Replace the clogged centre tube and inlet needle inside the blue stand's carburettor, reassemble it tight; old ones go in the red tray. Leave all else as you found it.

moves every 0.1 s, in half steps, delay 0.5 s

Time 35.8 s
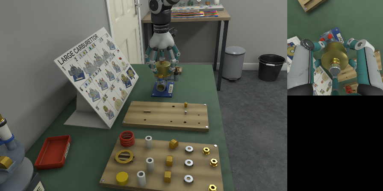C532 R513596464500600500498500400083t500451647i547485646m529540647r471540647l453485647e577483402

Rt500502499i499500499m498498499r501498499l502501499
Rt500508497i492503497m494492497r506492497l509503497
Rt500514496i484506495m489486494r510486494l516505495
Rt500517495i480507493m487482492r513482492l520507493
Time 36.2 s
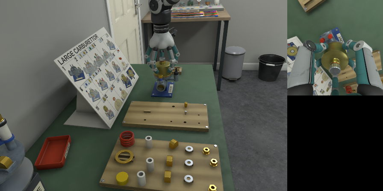C532 R513596464500600500498500400071t500458647i541487647m526535647r474535647l459486647e577483402

Rt500516495
hold
Rt500515495m487483493
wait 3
R503494499
R503492499
R503490499
R501484498
R501478498
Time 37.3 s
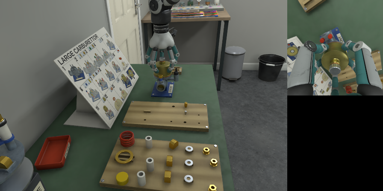C532 R513596464500600500498500400067t500460646i539488646m525534646r475534646l461487646e577483402

R503470499
R503462499500502500500
R502444501500508500500
R504428500500518500500
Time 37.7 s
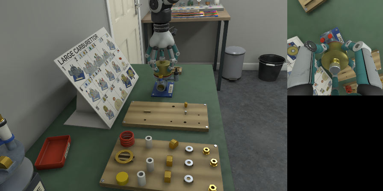C532 R513594464500600500498500400067t500460646i539488646m525534646r475534646l461487646e577482402

R514438504500542500500
R526458511500564500500
R536482517500572500500
R546500521499572502500
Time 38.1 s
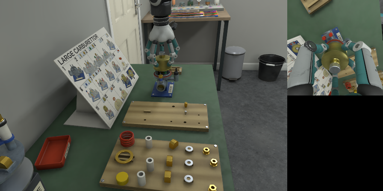C532 R513587464500600500496500400067t500460646i539488646m525534646r475534646l461487646e579480401

R552514522500572500500
R554522523500574500500
R555530521500574500500
R556534524500574500500i481505494r514483493
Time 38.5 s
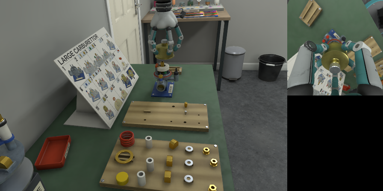C532 R516576465500600501461501408067t500460646i539488646m525534646r475534646l461487646e583476398

R554538523500576500500
R553542520500576500500
R550546521500574500500
R549548520500574500500
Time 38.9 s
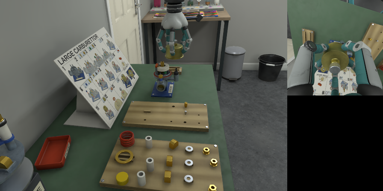C532 R527580471500600500418500443067t500460646i539488646m525534646r475534646l461487646e587474400

R547550519500574500500
R544550517501574498500
R536552514501574498500
R531554511500574500500
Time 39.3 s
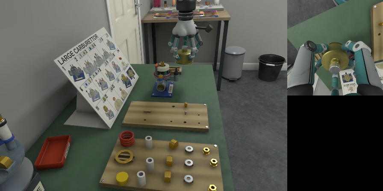C532 R539589476500600500400500498067t500460646i539487646m525533646r475534646l461487646e590475404

R524550507500568500500
R516544505502558501500
R506534501502538501500
R503524499500518500500
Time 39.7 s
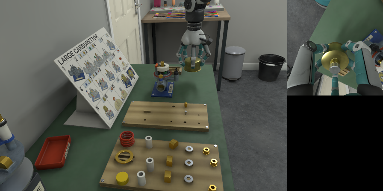C532 R549601480501600500415501552067t500460646i539487646m525533646r475534646l461487646e592478409

R501516498500506500500
R501512498i482506494m486484493l520506493
R502506497
hold
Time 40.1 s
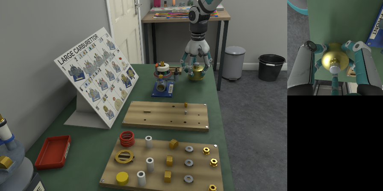C532 R553613482500600500448500586067t500460646i539487646m525533646r475534646l461487646e592483414

hold
hold
hold
R499500497
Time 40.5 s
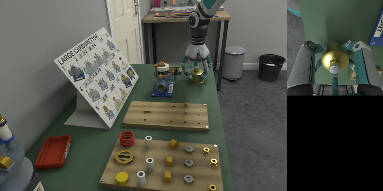C532 R553617482500600500452500588067t500460646i539488646m525534646r475534646l461487646e591485416

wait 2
Rt500508498i491503497m493491497r507491497l510503497
R499502497t500499500i499500500m500499500r500499500l501500500
Ri501500500m500501500r500501500l499500500
R501500498m500501500
R501498498t500499500i501500500m501501500r500501500
R501494498i501500500l499500500
R501484498t500495500i505498500m503504500r498504500l496498500
R501468498t500494500i506498500m503504500r497505500l494498500
R501446498r497504500l496498500
R501432498r499501500l498499500
R502440497
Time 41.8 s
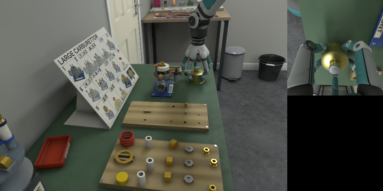C532 R553617482500600500452500588071t500458647i540487646m525535647r474536647l458487647e591486416

R501460498
R502480501
hold
hold
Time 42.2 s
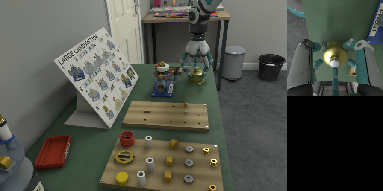C532 R553610482500600500452500588081t500452647i545486646m528539647r471540647l454485647e592482414

hold
R499492497500516500500t500504500i497501500m498497500r502497500l503501500
R496482495500532500500t500507500i494502500m496494500r504494500l506502500
R488474493500548500500t500510500i491503500m494492500r506492500l509503500
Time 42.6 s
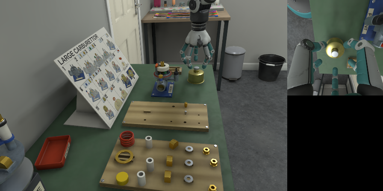C532 R553601482500600500452500588082t500451647i546485646m529539647r471540647l454485647e594478410

R479470488500562500500t500510500i490503500m493491500r507491500l511504500
R472468485500570500500t500511500i489503500m493491500r507491500l511504500
R464466483500574500500t500511500i489503500m493491500r507491500l511504500
R458468480500574500500t500511500i489503500m493490500r507490500l511504500
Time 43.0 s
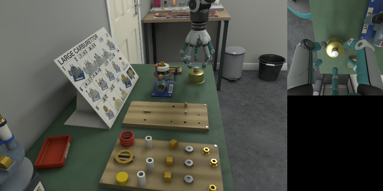C532 R553600482500600500457500590081t500452647i546485646m528539647r472539647l454485647e594478410

R457470479500574500500t500511500i489504500m493490500r507490500l511504500
R455474478500576500500t500505500i489504500m497495500l510503500
R453474477500576500500t500505500i495502500m497495500l505501500
R452476476500576500500t500503500i496501500m497496500r502496500l504501500
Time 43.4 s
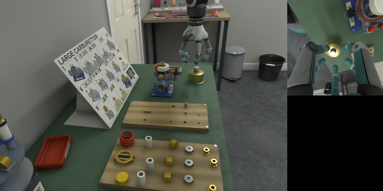C532 R548594480500600500499500600056t500465647i535489646m521529647r479530647l465489647e593476407

R452480476500576500500t500505498i496501497m496494497r504495497l505502497
R452482478502574501500t500502500i499500500m499498500r501498500l502501500
R453484477502574501500i499500500
R453488477500576500500t500499501m501501501r499501501
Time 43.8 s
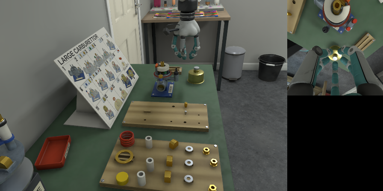C532 R538588475500600500554500584030t500478647i522493647m514519647r487519647l478493647e591475404

R455492478499576502500
R458498480499574502500
R464504483500574500500
R475518487500566500500
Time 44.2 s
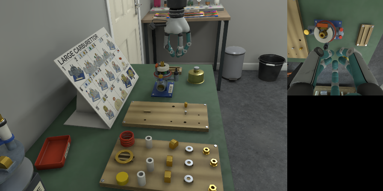C532 R527584470500600500591500542020t500482646i518494645m510514646r490514646l483495646e587475401

R486528492500554500500
R495528497502532501500
R501526498
R503514499500502500500
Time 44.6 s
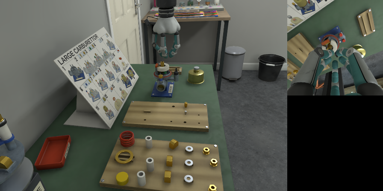C532 R517582465500600500599500486022t500481647i518494646m511515647r489515647l482494647e582477400

R503504499
R503498499
hold
hold
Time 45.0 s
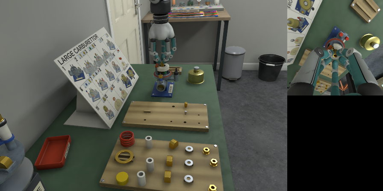C532 R512588464500600500586500448022t500481647i518494646m511515647r489515647l482494647e579480400

hold
R502498501
hold
hold
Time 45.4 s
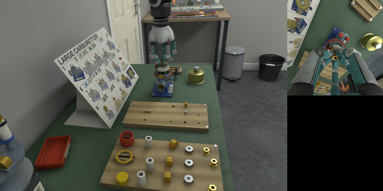C532 R513590464500600500585500448022t500481647i518494646m511515647r489515647l482494647e578480401

hold
R503500499t500504500i498501501m497497500r502497500l504501500
Rt500506500i496501501m497496500r503496500l506502500
R503500499499498502500t500506500m496496500r503496500
Rt500506500i494502500m496495500r503495500l506502500
Rt500501499i494502499m496495499r503495499l502500499
R503500499t500500499i496502499m499499499r501499499
R503500499500498500500t500509495i490504494m493491493r507492494l512504493
Rt500516492i482506488m489484488r512485488l521507487
